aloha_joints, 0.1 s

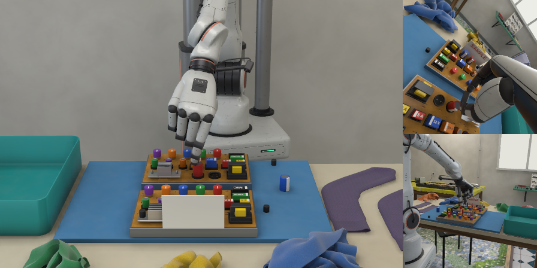R joints 20 -5 120 -19 32 -7, 554 -192 109, -5 -16 -99, 96 -27 0, 17, tips 22 40 176, 21 92 178, 9 64 89, -15 61 79, -31 60 72. Torso joints 363. Base. Camera 1850 -422 684, -91 17 -37, 19 98 -1
[0.348, -0.091, 2.098, -0.337, 0.561, -0.126, 0.13, 0.022, 0.040, 0.176, 0.021, 0.092, 0.178, 0.009, 0.064, 0.089, -0.015, 0.061, 0.079, -0.031, 0.060, 0.072, 0.363, 0.000, 0.000, 0.000]

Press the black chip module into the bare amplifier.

[0.194, -0.117, 2.135, -0.705, 0.635, 0.201, 0.01, 0.023, 0.048, 0.175, 0.022, 0.084, 0.176, 0.009, 0.064, 0.089, -0.015, 0.062, 0.079, -0.031, 0.060, 0.072, 0.363, 0.000, 0.000, 0.000]
